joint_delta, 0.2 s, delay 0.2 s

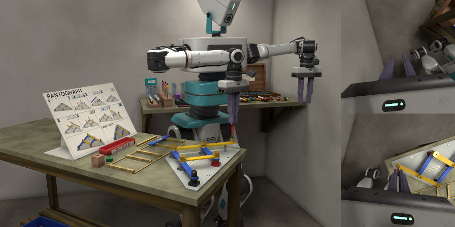R joints 88 40 -88 116 -91 92 71, 391 -139 141, 0 0 -100, 9 -100 0, 6. L joints 116 76 -112 126 -83 89 29, 351 328 168, 0 0 -100, -32 -95 0, 31. Torso joints 321. Base. Camera 1338 -897 435, -87 44 -22, 45 89 -2

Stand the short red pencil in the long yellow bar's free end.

R489500493499486491500494 B500500500
